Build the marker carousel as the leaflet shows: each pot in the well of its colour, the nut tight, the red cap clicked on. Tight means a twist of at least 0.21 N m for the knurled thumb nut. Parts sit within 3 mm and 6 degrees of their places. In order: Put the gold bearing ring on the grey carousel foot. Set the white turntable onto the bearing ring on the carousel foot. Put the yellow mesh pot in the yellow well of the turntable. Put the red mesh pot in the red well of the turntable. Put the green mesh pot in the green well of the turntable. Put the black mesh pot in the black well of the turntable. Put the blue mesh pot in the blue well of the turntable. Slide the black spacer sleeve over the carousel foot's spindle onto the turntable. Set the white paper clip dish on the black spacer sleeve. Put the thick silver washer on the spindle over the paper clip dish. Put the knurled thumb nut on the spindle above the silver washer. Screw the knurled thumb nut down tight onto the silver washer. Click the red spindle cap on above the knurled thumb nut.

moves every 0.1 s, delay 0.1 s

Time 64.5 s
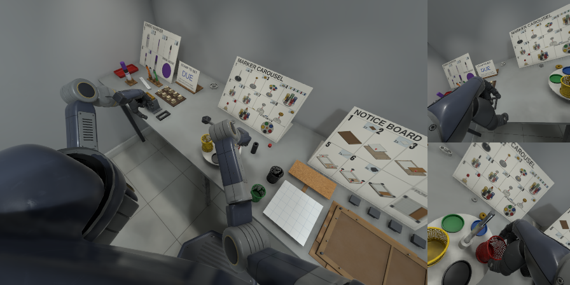C554 R525644352500600501568499574032t515513624i515576625m506545563r490543556l478542551e522615257 L434613373525596509467517407022t515479625i515427626m507457574r490460566l478461560e413613283

R501498498t500499500i500501500 L536505477499505502500t500512500i500489500e510511490
R501496498t500498500i500502500 L543507472499505503500e514514490
R504489496t500497500i500503500 L547508471499506503500i500497499e517515490
R510481493501500501500t500496500i500504500 L547507470499506503500e518513491
R524480485t500495500i500506500m500499505r500500503l500498504 L548508470499506503500e519513491
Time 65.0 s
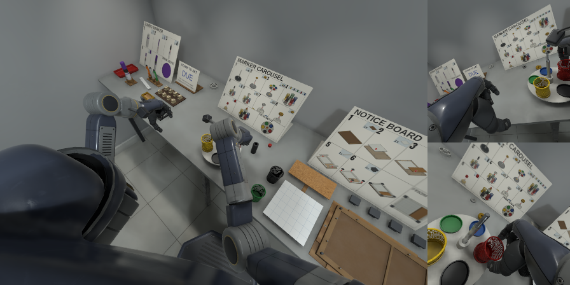C554 R526641351500600501568499574037t515511624i515580625m506545563r490543556l478542551e522615257 L455617360521598505457514411040t515491625i515415626m506457574r490460566l478461560e419620277

R537483477502500500500t500498500m500499506r500499504l500499503 L547508470499506503500e520512492
R544487473503500500500m500500506r500498507l501498506 L547507470499506503500e520511493
R545490472t500501500m500500506r500499504l500499503 L548507470500507503500e520510494
R546492472502500500500m500500505r500500503l500500503 L548508470500507503500e519509495
R546493472502500500500r500500502l500500502 L546508471499506503500
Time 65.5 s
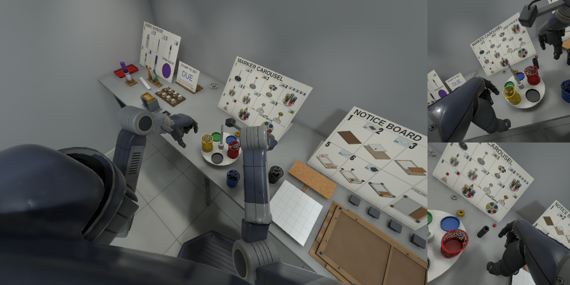C554 R547633339499600505568497574042t515508624i515585625m506544571r490541563l478540556e528622250 L481622344516599502447510416041t515492625i515415625m506457574r490460566l478461560e430626273

R545493472502500500500m500500502r500500502 L546508470499506503500
R545493472502500501500r500500502 L547508470500506503500
R545493472502500500500r500500502l501500501 L548508470500506503500
R546493472502500500500 L548508470500506503500e507500513
R546493473502500500500r500499501 L547508470500507503500
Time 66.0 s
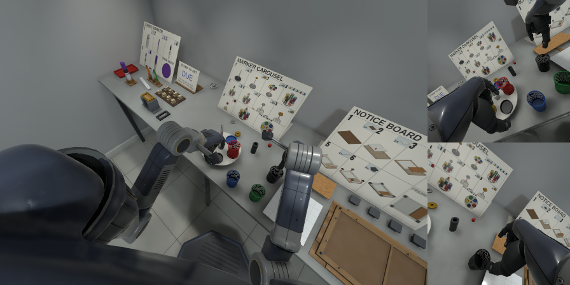C554 R572629324499600509567494574041t515508624i515585625m506544574r490541566l479540559e538628242 L506626328510600500437506423041t515492625i515415625m506457574r490460566l478461560e440630272

R545492473502500500500l500499501 L546508471500507503500
R544492472503500500500 L546508471501506503500
R545493472 L547509470501506503500
R545493472502500500500e505498511 L547510469500506503500
R545493472502499501500 L545511471500506502500
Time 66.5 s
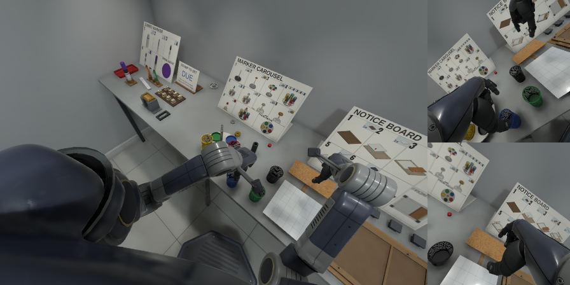C554 R597625310498599513567491573041t515508624i515585625m506544574r490540566l479539560e544630240 L531632313503600500428502431041t515492625i515415625m506457574r490460566l478461560e447627288

R544493472503499501500 L536515477501505502500
R545492472503500500500 L524517483501504501500e513497507
R544492473 L512515490
R544493473502500500500 L503511496
R544493473502500500500 L499507499
